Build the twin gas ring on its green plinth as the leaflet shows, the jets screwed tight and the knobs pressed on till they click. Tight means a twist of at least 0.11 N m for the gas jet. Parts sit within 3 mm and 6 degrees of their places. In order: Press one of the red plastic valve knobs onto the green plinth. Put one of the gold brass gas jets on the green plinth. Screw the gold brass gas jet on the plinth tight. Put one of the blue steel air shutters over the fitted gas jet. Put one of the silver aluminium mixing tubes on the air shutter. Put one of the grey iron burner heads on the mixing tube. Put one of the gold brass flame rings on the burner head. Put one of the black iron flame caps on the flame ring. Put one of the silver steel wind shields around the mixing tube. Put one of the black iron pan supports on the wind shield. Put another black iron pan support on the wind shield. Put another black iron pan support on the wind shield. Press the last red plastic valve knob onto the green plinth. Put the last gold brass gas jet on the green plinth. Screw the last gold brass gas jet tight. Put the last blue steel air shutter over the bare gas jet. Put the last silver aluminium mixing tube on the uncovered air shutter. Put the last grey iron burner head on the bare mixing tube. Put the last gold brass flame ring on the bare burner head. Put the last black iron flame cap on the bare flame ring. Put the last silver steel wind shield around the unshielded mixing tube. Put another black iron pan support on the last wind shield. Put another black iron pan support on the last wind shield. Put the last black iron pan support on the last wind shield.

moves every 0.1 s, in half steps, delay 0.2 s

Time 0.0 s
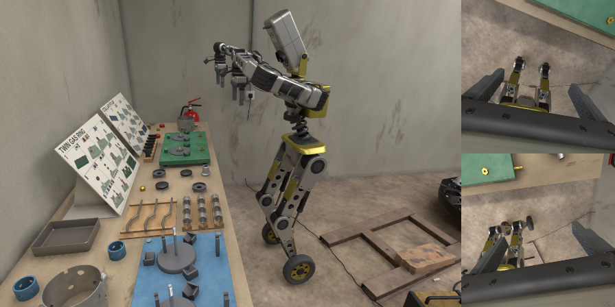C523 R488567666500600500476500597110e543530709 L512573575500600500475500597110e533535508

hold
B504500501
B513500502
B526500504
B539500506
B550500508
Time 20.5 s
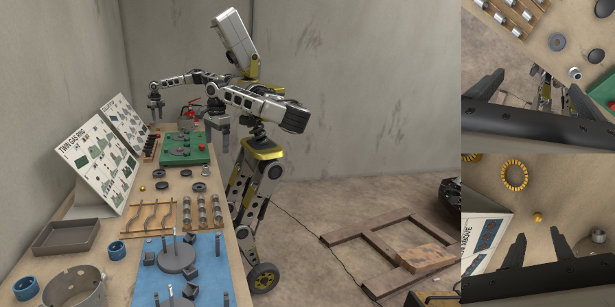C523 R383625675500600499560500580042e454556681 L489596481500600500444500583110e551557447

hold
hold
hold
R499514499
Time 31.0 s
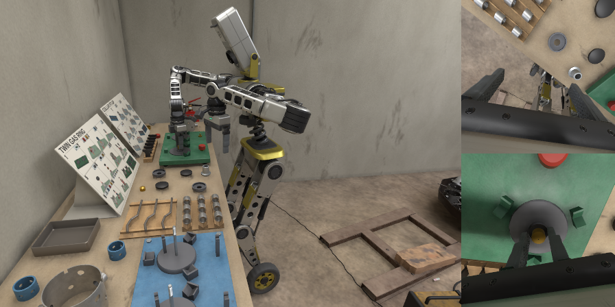C523 R439629562500600501557500418032e431546628 L489596481500600500444500583110e551557447

R500500500499392499500
R500500500500394500500e500502497
R500500500500392500500
R501500499500392500500
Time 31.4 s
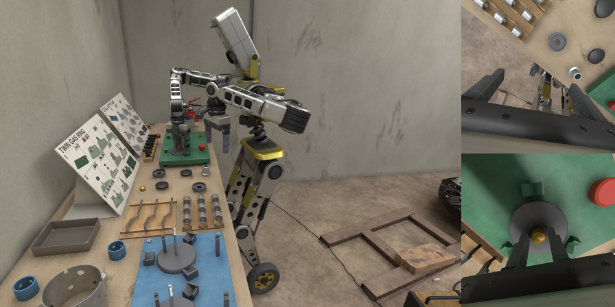C523 R439629562500600500599500484032e431548629 L489596481500600500444500583110e551557447

R500500500500392500500
R500500500500392500500
R500500500500392497500e500502500
R500500500500392497500
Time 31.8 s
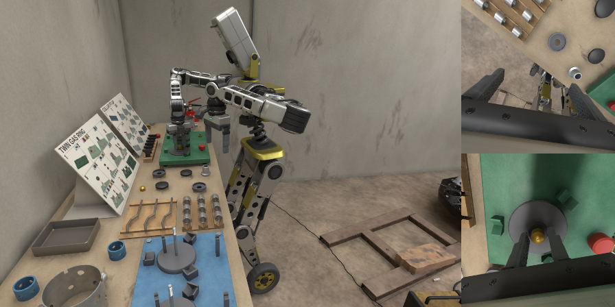C523 R439629562500600501580500560032e431549629 L489596481500600500444500583110e551557447

R500500500500392500500
R500500500500392500500
R500500500500392500500
R500500500500394500500e500500500
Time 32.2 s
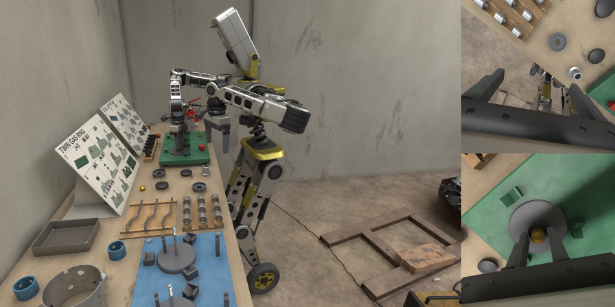C523 R439629562500600501513499599032e431550629 L489596481500600500444500583110e551558447

R500500500500394500500
R500500500500392500500
R500500500501392499500
R500500500501396499500e500500497
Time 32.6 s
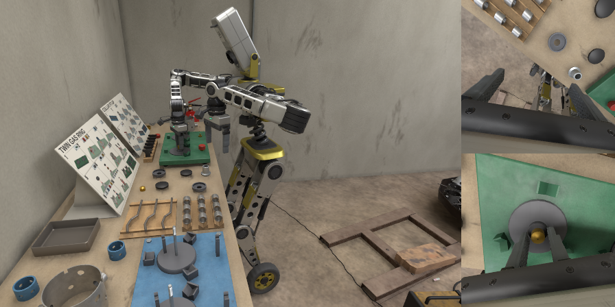C523 R439629562500600501438500579032e431551629 L489596481500600500444500583110e551557447

R500502500499422499500
R500502500500454500500
R499502501500480500500
hold
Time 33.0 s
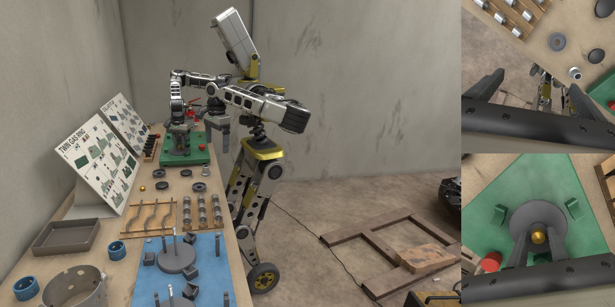C523 R439629562500600500402500519032e431552630 L489596481500600500444500583110e551557447

R500500500
R500498500500500500500
hold
R500500500
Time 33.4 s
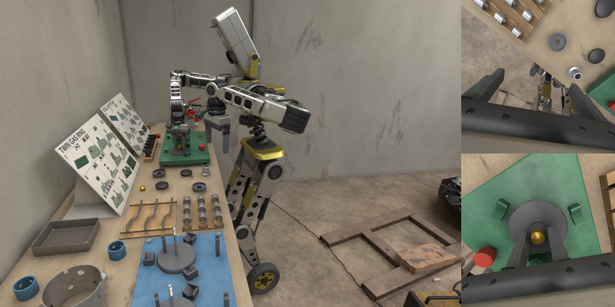C523 R439629562500600500400500510032e431552630 L489596481500600500444500583110e551557447

R500500500500500500468
hold
hold
R500500500
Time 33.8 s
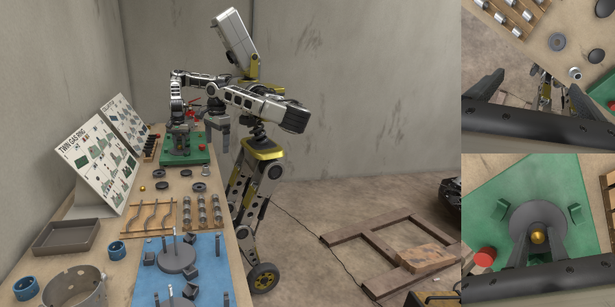C523 R439629562500600500400500510030e431552630 L489596481500600500444500583110e551557447

R500500500500508500500
R500500500500544500500
R500500500500584500500
R500500500500604500500e501492496
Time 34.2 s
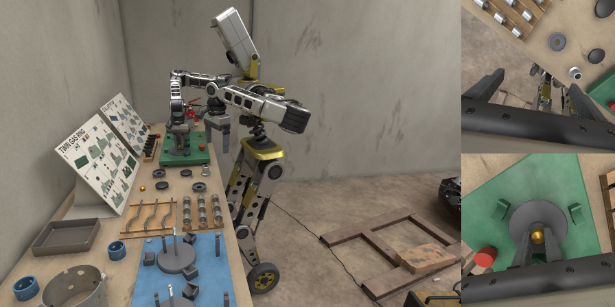C523 R439629562500600501401500512020e431552630 L489596481500600500444500583110e551557447

R500500500501608501500
R500500500501608501500
R500500500500608500500
R500500500501608501500
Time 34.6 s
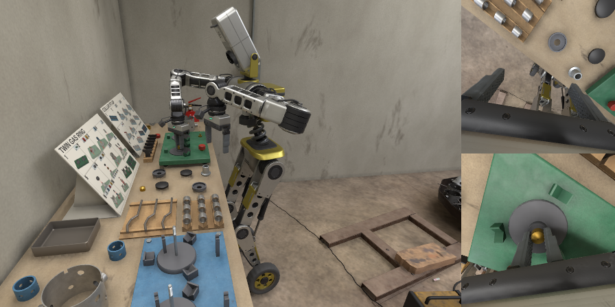C523 R439629562500600501431500573020e431551629 L489596481500600500444500583110e551557447

R500500500501608501500
R499500501501608501500e501490496
R499500501500608500500
R499500501501608501500
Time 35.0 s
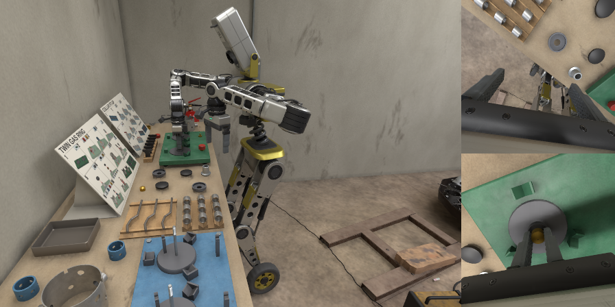C523 R439629562500600501504499600020e431551629 L489596481500600500444500583110e551557447

R499500501501608501500
R499500501501608501500
R499500501501608501500e501490496
R499500501501608501500
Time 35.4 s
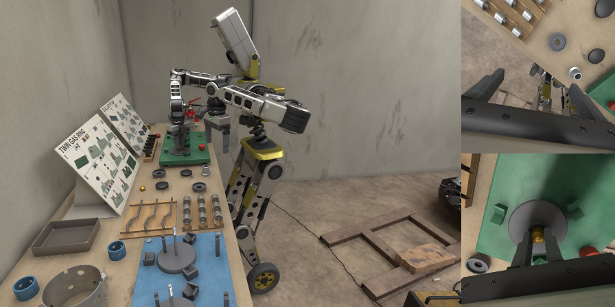C523 R439629562500600500575499567020e431550629 L489596481500600500444500583110e551557447

R499500501501608501500
R500500503501608501500
R500500503501608501500e501490499
R500500503501608501500
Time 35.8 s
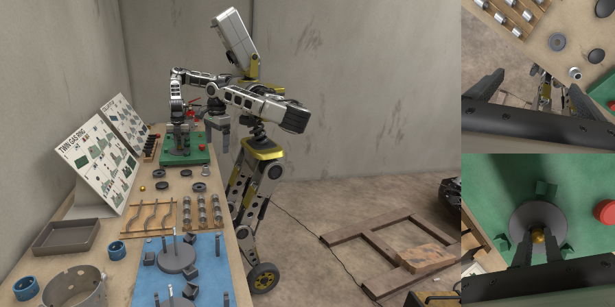C523 R439629562501600500600499493020e431549628 L489596481500600500444500583110e551557447

R501500501501608501500
R501500501501608501500
R501498501501608501500e503486494
R501498501501608501500
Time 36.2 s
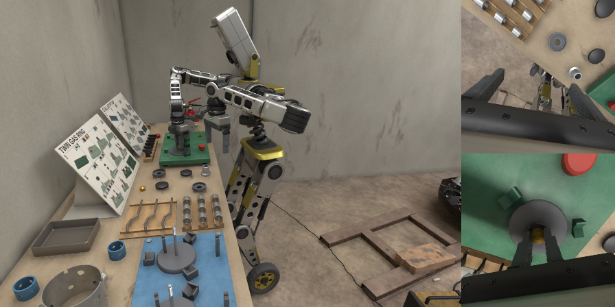C523 R439629562500600500564500423020e431547628 L489596481500600500444500583110e551557447

R501498501501608501500
R501498501500608500500
R501498501501608499500e503488494
R501498501501608499500
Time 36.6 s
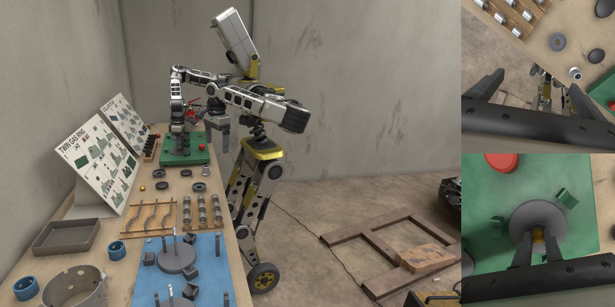C523 R439629562500600500490500401020e432545627 L489596481500600500444500583110e551557447

R500498500500602500500
R500498500500576500500
R500498500500546500515
R500498500500522500512
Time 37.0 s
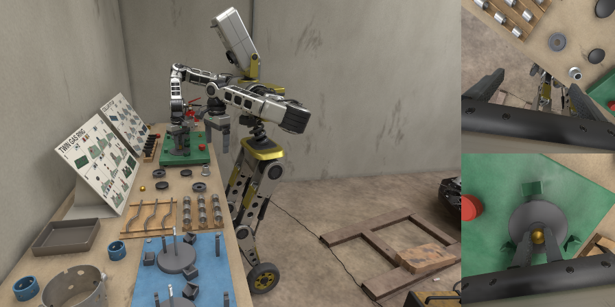C523 R439629562500600500423500437020e432543627 L489596481500600500444500583110e551557447

hold
hold
R500500500501492499500
R500500500501456499500
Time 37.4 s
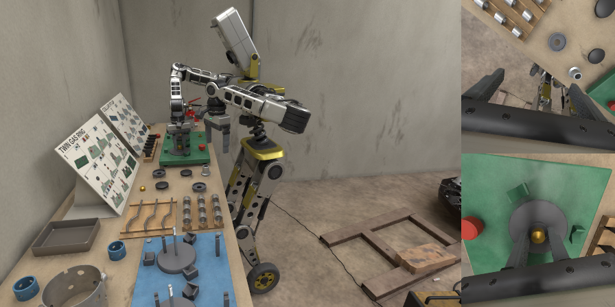C523 R439629562500600500411500455032e432543627 L489596481500600500444500583110e551557447

R500502500500416500500
R500500500500396500500e499504501
R500500500500392500500
R500500500500392500500
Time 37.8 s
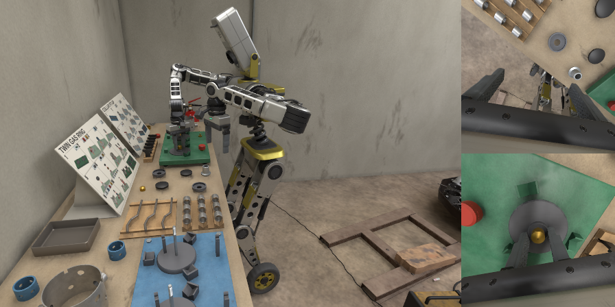C523 R439629562501600501429501430032e432544627 L489596481500600500444500583110e551557447

R500500500499392499500
R500500500499392499500
R500500500500392500500e500500500
R500500500500392500500
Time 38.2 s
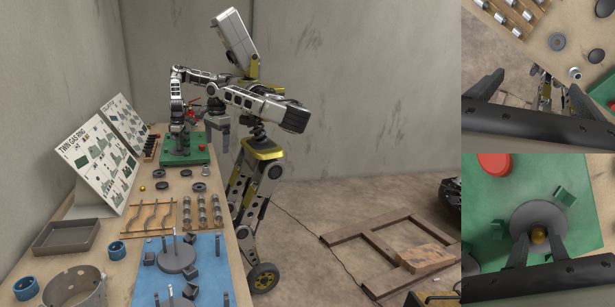C523 R439629562501600501501501400032e431546627 L489596481500600500444500583110e551557447

R500500500500392500500
R500500500500392500500
R500500500499392499500
R500500500499392499500
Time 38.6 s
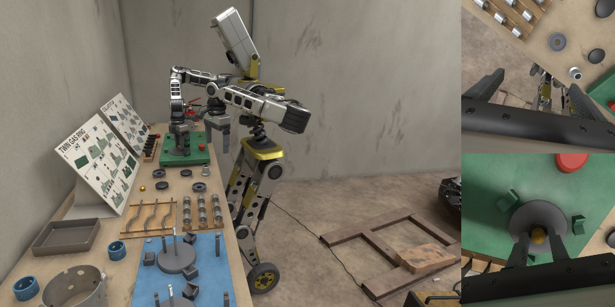C523 R439629562500600501573500431032e431547628 L489596481500600500444500583110e551557447

R500500500500392500500e500502500
R500500500500392500500
R500500500500392500500
R500500500500394500500
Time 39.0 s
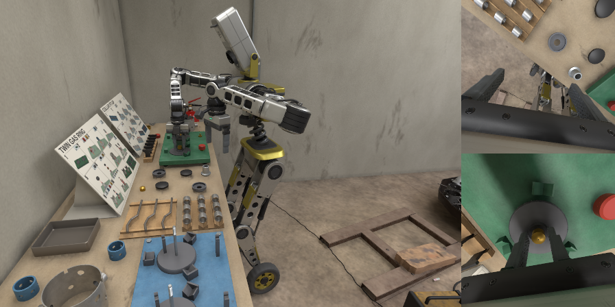C523 R439629562500600500600500504032e431549629 L489596481500600500444500583110e551557447

R500500500501392499500e499504501
R500500500501392499500
R500500500499392499500
R500500500499392499500e500500503
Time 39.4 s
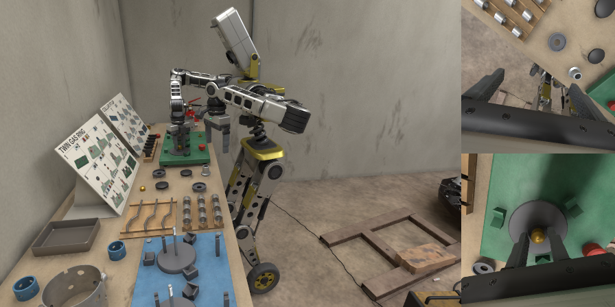C523 R439629562500600501567499575032e431550629 L489596481500600500444500583110e551557447

R500500500500392500500
R500500500500392500500
R500500500500392500500
R500500500500394500500
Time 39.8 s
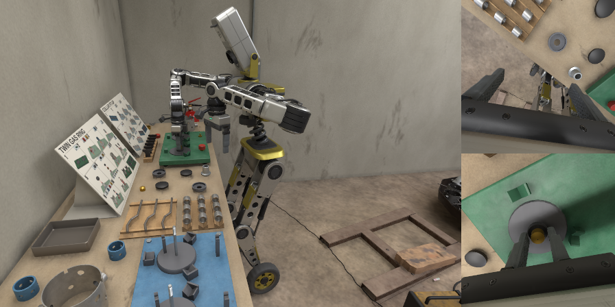C523 R439629562500600500493500600032e431550629 L489596481500600500444500583110e551557447

R500500500500394500500e500500500
R500500500501392499500
R500500500501396499500
R500502500500422500500
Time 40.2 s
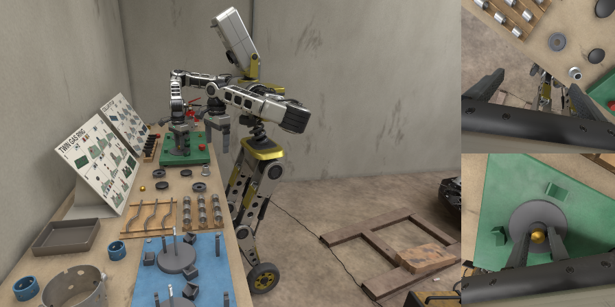C523 R439629562500600500424500565032e431551630 L489596481500600500444500583110e551557447

R500502500500454500500
R500502500500480500500
R500500500500494500500
R500500500
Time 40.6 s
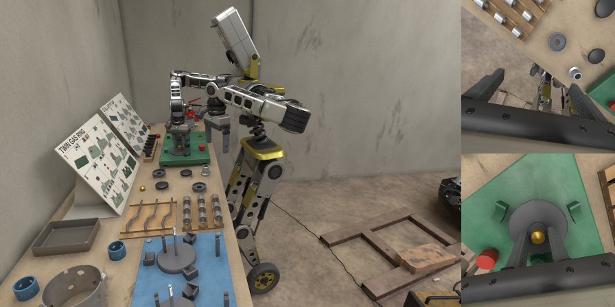C523 R439629562500600501401500512032e430552630 L489596481500600500444500583110e551557447

hold
R500500500500500500467
hold
hold
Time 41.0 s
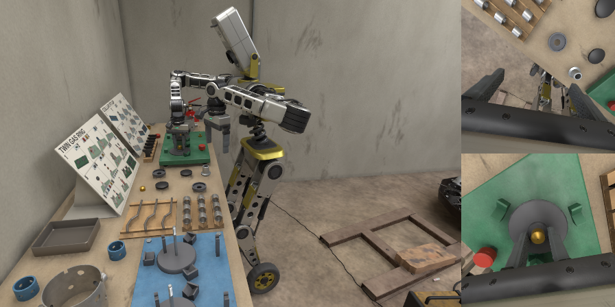C523 R439629562500600501400500510032e430552630 L489596481500600500444500583110e551557447

hold
R500500500500508500500
R500500500500544500500
R500500500500584500500e501492496
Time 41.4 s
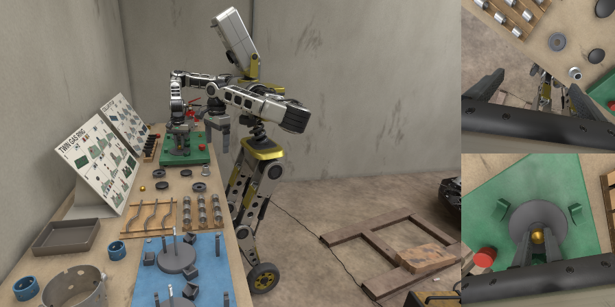C523 R439629562500600501401500510020e430552630 L489596481500600500444500583110e551557447

R500500500500604500500
R500500500500608500500
R500500500500608500500
R500500500501608501500
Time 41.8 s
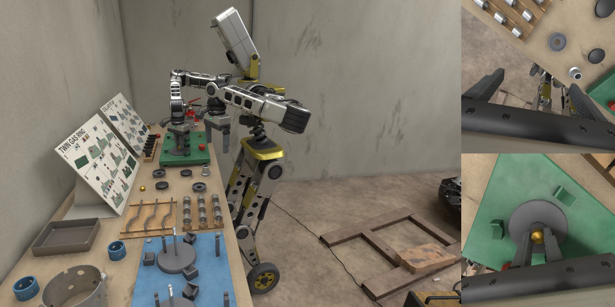C523 R439629562501600501424500565020e431551629 L489596481500600500444500583110e551557447

R500500500501608501500e501490496
R500500500501608501500
R499500501501608501500
R499500501501608501500
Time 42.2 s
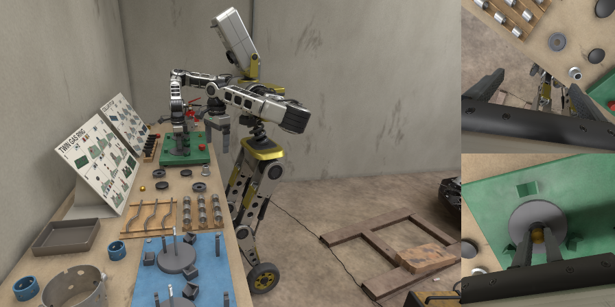C523 R439629562501600500484500599020e431551629 L489596481500600500444500583110e551557447

R499500501501608501500
R499500501501608501500
R499500501501608501500e501490496
R499500501501608501500
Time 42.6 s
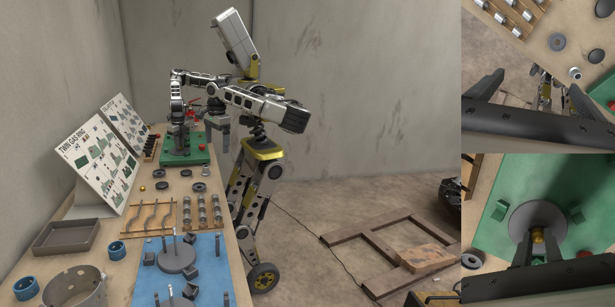C523 R439629562500600500568500574020e431550629 L489596481500600500444500583110e551558447

R499500501501608501500
R499500501500608500500
R499498501500608500500e501490499
R500498503501608501500
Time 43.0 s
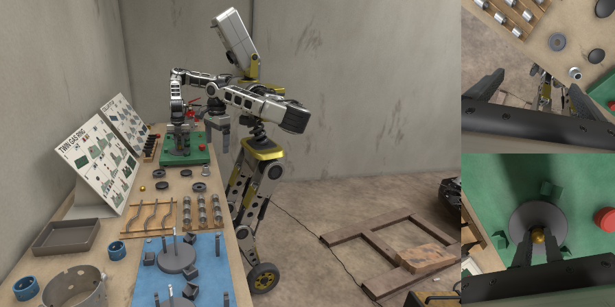C523 R439629562500600501599500513020e431549628 L489596481500600500444500583110e551558447

R501498501501608501500
R501498501501608501500
R501498501501608501500
R501498501501606501500e503488491
